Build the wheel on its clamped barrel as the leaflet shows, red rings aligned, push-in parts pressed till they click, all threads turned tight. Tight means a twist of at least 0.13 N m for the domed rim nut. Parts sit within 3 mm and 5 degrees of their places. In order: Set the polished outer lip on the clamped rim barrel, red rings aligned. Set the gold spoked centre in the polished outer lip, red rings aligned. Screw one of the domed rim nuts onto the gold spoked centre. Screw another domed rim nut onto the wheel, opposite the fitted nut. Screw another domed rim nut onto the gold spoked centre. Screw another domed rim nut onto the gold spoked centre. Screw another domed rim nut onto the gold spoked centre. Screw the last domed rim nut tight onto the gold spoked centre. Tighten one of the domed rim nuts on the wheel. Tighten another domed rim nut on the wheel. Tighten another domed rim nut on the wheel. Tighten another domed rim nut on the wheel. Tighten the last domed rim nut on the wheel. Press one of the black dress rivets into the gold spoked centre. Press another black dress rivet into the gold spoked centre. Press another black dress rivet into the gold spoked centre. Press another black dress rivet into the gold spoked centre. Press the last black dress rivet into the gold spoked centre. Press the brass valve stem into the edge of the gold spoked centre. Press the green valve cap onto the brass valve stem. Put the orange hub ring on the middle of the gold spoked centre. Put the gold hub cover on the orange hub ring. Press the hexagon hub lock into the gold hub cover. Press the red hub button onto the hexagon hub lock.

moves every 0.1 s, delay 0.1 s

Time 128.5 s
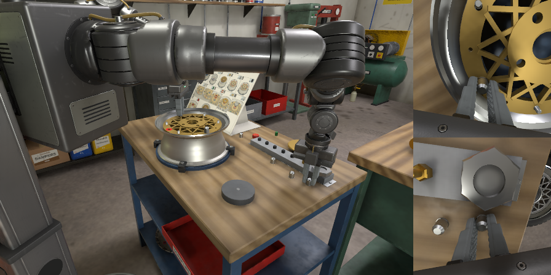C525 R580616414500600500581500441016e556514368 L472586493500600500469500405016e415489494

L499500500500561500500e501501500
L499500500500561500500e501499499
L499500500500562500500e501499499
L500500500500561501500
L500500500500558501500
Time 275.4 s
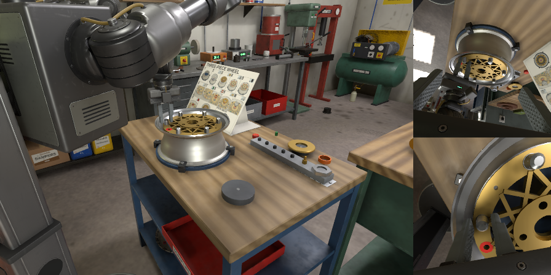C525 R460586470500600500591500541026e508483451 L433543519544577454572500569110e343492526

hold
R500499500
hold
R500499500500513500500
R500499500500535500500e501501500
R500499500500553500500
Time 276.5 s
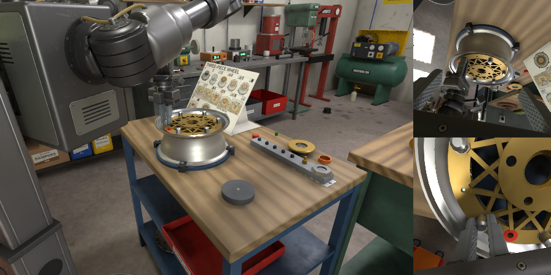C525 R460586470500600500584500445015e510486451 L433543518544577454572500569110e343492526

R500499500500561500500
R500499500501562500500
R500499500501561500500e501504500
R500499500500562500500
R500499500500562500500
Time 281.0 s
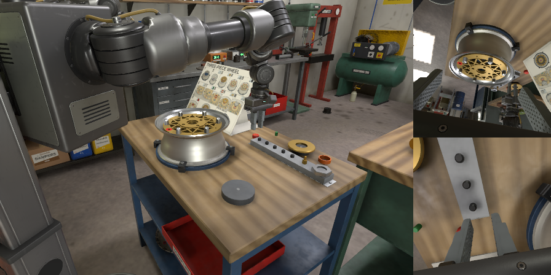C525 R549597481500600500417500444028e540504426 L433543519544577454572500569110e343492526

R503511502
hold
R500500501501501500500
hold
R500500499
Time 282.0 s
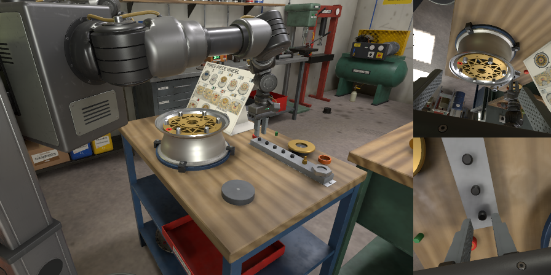C525 R553605482500600500416500445028e539508428 L433543518544577454572500569110e343492526

R500513500
R500509500
hold
hold
R500499500500500500472
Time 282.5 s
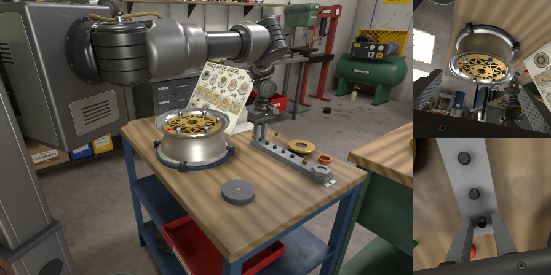C525 R553610482500600500416500445028e539512429 L433543519544577454572500569110e343492526

hold
hold
hold
hold
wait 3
R500494500
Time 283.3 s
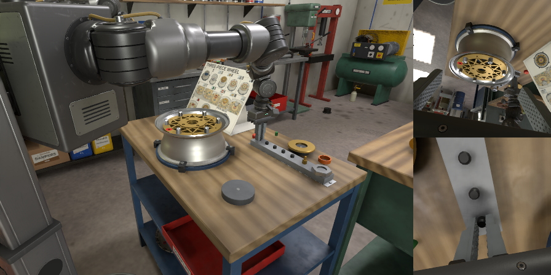C525 R553610482500600500416500445012e539512429 L433543518544577454572500569110e343492526

R499487499
R495475497
R489468494
R481460490
R473457485499501500500e508469481
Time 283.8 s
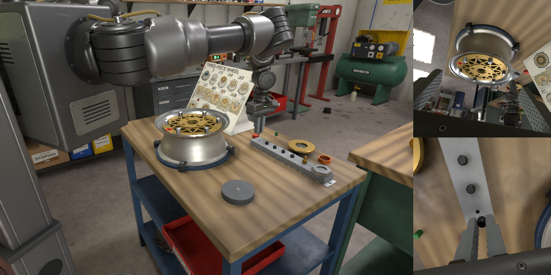C525 R550600481500600500416500445012e541506426 L433543519544577454572500569110e343492526

R466457482499502500500e507467479
R462460480
R459465478499502501500
R457469477e502476484
R454477475500502501500e499475488
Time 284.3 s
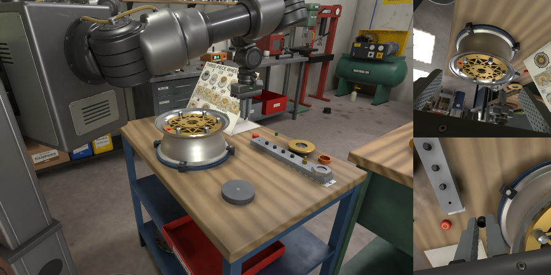C525 R533581472501600500415501448012e544492416 L433543518544577454572500569110e343492526

R451484474e498480492
R448492472499502501500e497490499
R447496472e496494504
R447499472499502501500e494495509
R447501473e492495514
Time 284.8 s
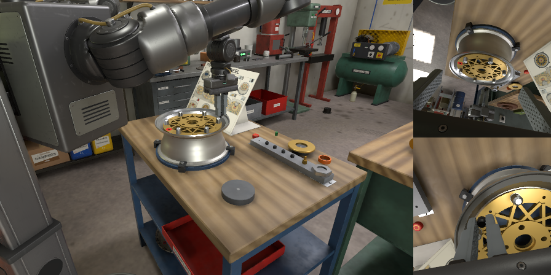C525 R509574459501600501414501450012e543484413 L433543518544577454572500569110e343492526

R451505474499502501500e488498520
R456510476e486501524
R467515483
R477519489
R489517494
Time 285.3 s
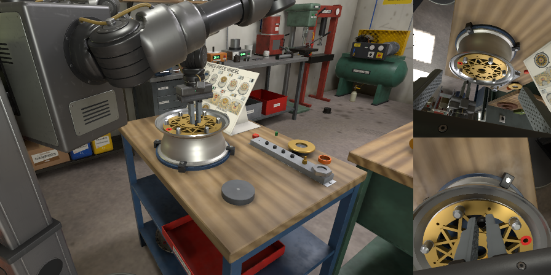C525 R489578449501600500412500452012e538483422 L433543518544577454572500569110e343492526

R496513497
R500507499
hold
hold
hold
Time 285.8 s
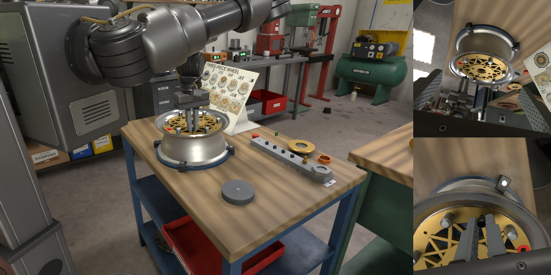C525 R486583447500600500412500452012e537488426 L433543518544577454572500569110e343492526

hold
R500502500
R500505500
R500510499
R500513500
R499513500
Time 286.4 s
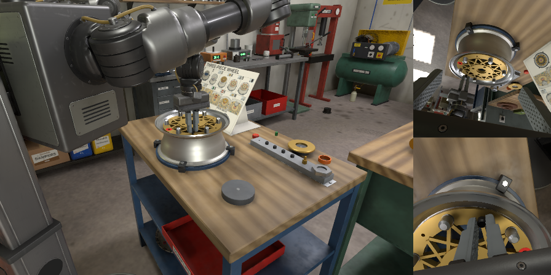C525 R486586447500600500412500452012e537489427 L433543518544577454572500569110e343492526

R500510500
hold
hold
hold
hold
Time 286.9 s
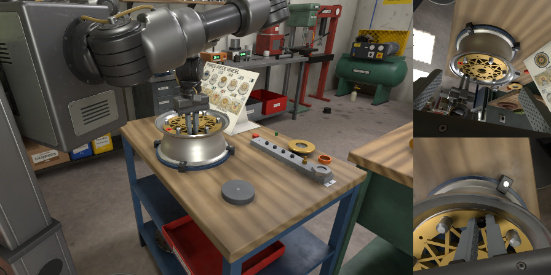C525 R486587447500600500412500452013e537491427 L433543518544577454572500569110e343492526

hold
R500504500
R500500499
R500499500
R500498500
hold
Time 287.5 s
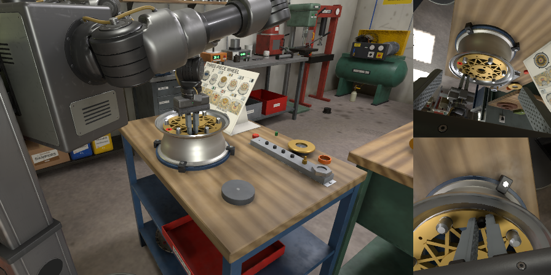C525 R486587447500600499412499452012e537491427 L433543519544577454572500569110e343492526

hold
hold
hold
R500499500500501500510
R500500500
hold
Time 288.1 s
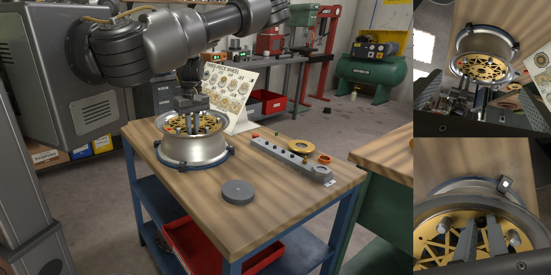C525 R486587447500600500412500452022e537491427 L433543518544577454572500569110e343492526

hold
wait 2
R499499499
R499497499
R500493500
R502488501
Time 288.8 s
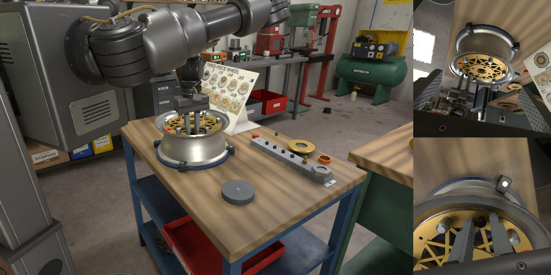C525 R486586447500600500412500452022e537491427 L433543518544577454572500569110e343492526

R507483503501499500500
R514480505500499500506
R526482509500499500500
R537487513e513492473
R546494516500499500500
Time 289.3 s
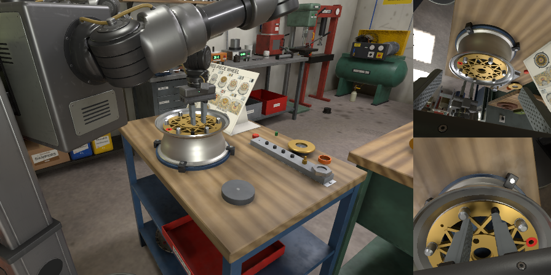C525 R493578450500600500413500451028e540486420 L433543518544577454572500569110e343492526

R551499518
R552502519500498499500
R552503520
R552504520500498499500
R551508519e504506495
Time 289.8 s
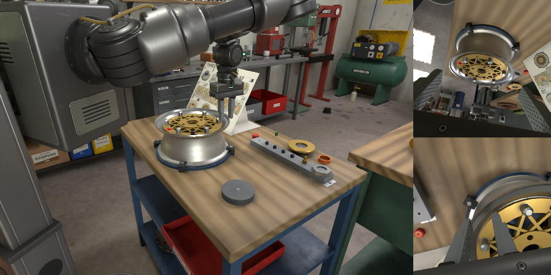C525 R518578459500600500414499449028e546487410 L433543518544577454572500569110e343492526

R549514518501498499500e502508500
R547521517e501513505
R544527516500498499500e500517510
R542532516e498520515
R540534516e496522518
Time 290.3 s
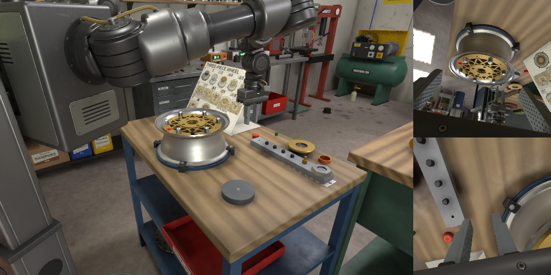C525 R542587467499600500415499447028e547493410 L433543518544577454572500569110e343492526

R538534515501499499500e496526517
R532532513501498499500e497528514
R525528509e497526512
R514521506
R506514503
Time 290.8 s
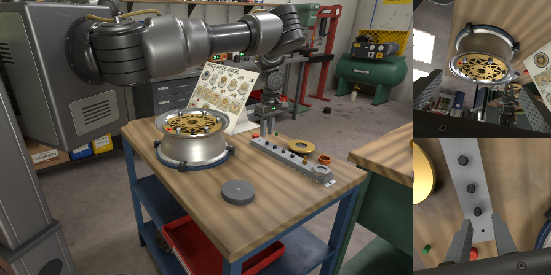C525 R557601473500600500416499445028e545505418 L433543519544577454572500569110e343492526

R501507502
R500502501
hold
hold
R500505500
R500510500
